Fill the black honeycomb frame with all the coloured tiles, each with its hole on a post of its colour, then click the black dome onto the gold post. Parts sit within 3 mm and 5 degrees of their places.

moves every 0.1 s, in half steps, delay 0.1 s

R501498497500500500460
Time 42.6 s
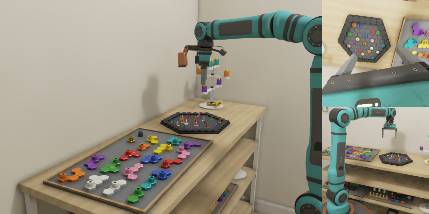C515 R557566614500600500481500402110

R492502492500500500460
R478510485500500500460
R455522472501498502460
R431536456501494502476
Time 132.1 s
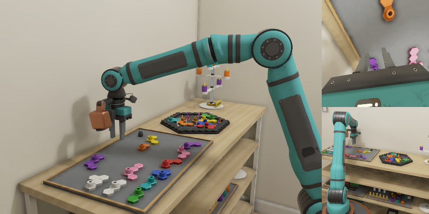C515 R461607533500600500586500449036

R417506419501498502500
R434510435
R454512455
R476510475
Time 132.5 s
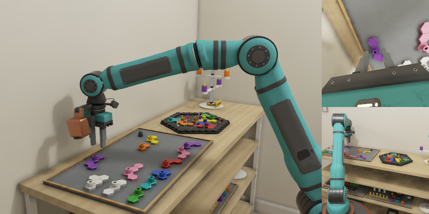C515 R446609519500600500587500450036

R488508488
hold
hold
hold
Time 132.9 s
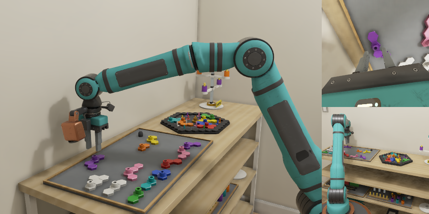C515 R444611517500600500587500450036

hold
R502498499
hold
R501498502
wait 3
R504508500
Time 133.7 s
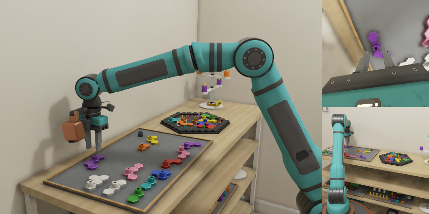C515 R444611517500600500587500450036

R506518499
R504530500
R502532499
R502530499
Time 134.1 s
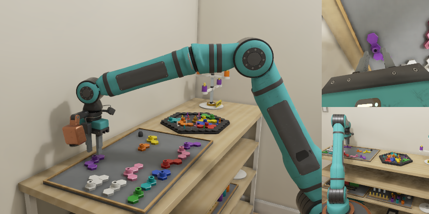C515 R444615517500600500587500450036

R504524498
R503514501
R503508501
hold
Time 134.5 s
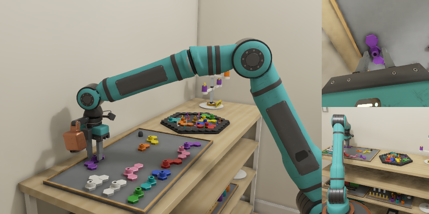C515 R444620517500600500587500450036

R502500499
R502498499500500500464
hold
hold
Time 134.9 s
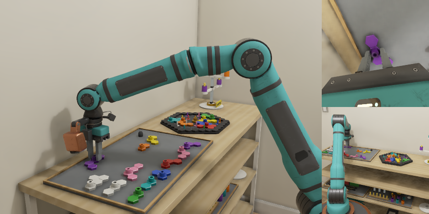C515 R444620517500600500587500450019

hold
R500496500
R500490500
R503480501
R503464501
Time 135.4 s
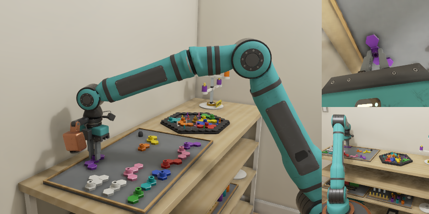C515 R444620517500600500587500450018

R503452501
R500446500
R502452499
R502468499
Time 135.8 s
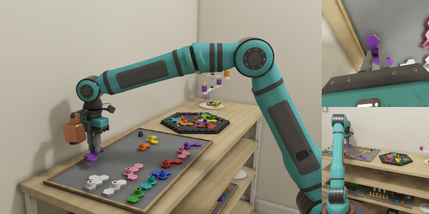C515 R444611517500600500587500450018

hold
hold
hold
R511490515
R523484532
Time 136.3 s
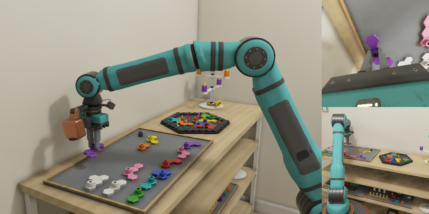C515 R444609517500600500587500450018

R542478560
R557480580500502500500
R566480598500508500500
R571486602500514500500
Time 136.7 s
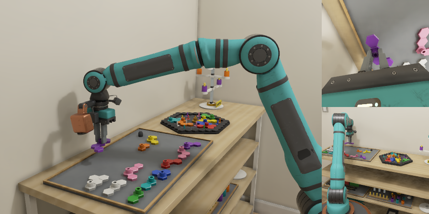C515 R451606527500600500586500450018

R570488605500520500500
R572492604500526500500
R572492604502528499500
R572492604502530499500
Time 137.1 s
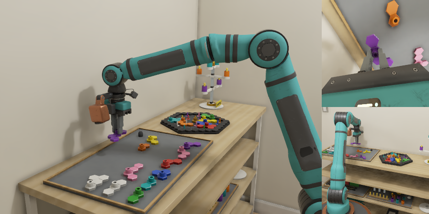C515 R464604546499600499580500440018

R572494604502530499500
R572494604500530500500
R572494604500530500500
R570494605502532499500
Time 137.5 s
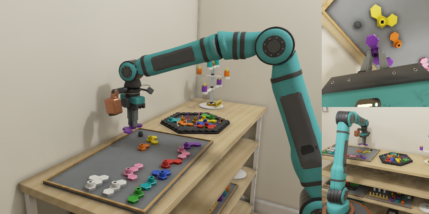C515 R478603567499600499566500425018

R570496605502532499500
R571496602502530499500
R571496602502530499500
R571496602502530499500
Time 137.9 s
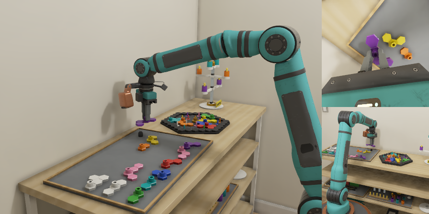C515 R491603587499600499549500413018

R572496604502530499500
R572498604500530500500
R571498602500530500500
R571498602502530499500
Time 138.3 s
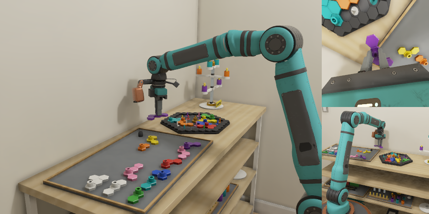C515 R504603607499600499531500405018

R571498602502530499500
R569500603502530499500
R569500603502528499500
R571500602501524497500
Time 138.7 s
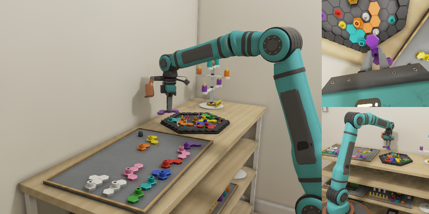C515 R518603627499600499511499401018

R572502604502520499500
R571506602500514500500
R570508600
R565512594
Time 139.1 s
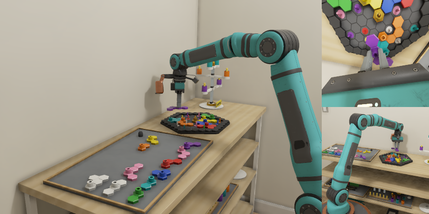C515 R531605647500600499497499400018

R553516577502500499500
R538516553
R522512530
R510506513
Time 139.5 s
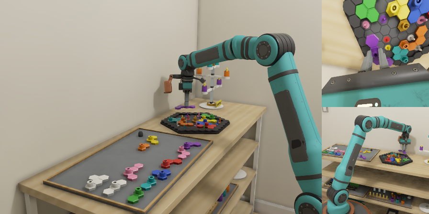C515 R542608663500600499496499400018

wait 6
R501496497
hold
hold
R501506497
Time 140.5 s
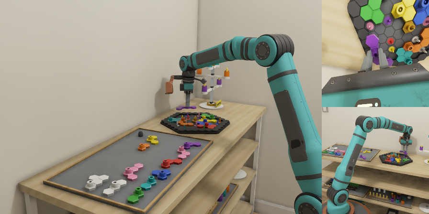C515 R543609664500600500496500400018

R502518495500502500500
R503528497
R501530497
R502530499
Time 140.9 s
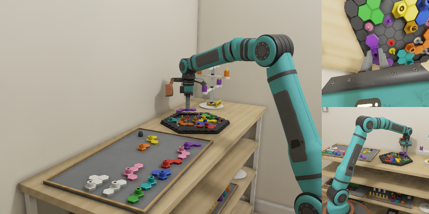C515 R543613664500600500495500400018

R501526497
R501520497
R501514497
R501510497
